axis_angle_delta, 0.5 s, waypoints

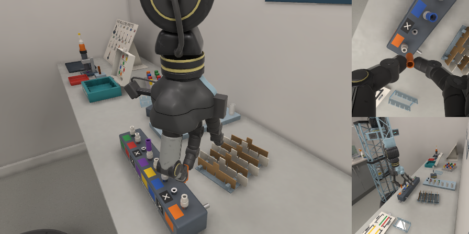R 547 -317 158, 3 2 -100, 81 59 4, 7, tips 0 -17 175, 30 105 172, 0 14 177, -30 102 174. Base. Camera 405 -584 434, 37 78 -50, 90 -44 -2

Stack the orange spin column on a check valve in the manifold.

position: -0.6 -0.8 -0.9; rotation: -0.89 0.44 -0.12 0.2; gripper: 0.0; thumb: 0.0 1.5 -0.7; index: 0.0 0.4 -0.2; middle: 0.0 -2.4 -1.2; ring: 0.0 0.6 -0.5
base: 0.0 0.0 0.0
